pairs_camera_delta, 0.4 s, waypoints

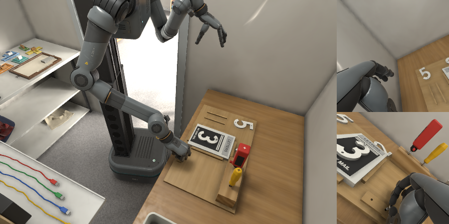R 58 211 970, 3 72 69, 90 28 -33, 0, tips 17 34 108, 24 53 109, 6 44 70, -13 40 62. L 197 -329 970, -1 71 71, -99 -9 8, 96, tips 17 13 122, 29 -106 123, 6 -107 125, -18 -107 121. Base. Camera 875, 1 -71 -71

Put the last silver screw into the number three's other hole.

R: position x=+0 y=-4 z=-4 thumb thumb_x=+1 thumb_y=+3 thumb_z=-1 index index_x=+0 index_y=-3 index_z=-1 middle middle_x=+0 middle_y=+0 middle_z=-2 ring ring_x=+0 ring_y=+1 ring_z=-1 | L: position x=+0 y=+0 z=+0 | base forward=+0 left=+0 turn_left=+0.0
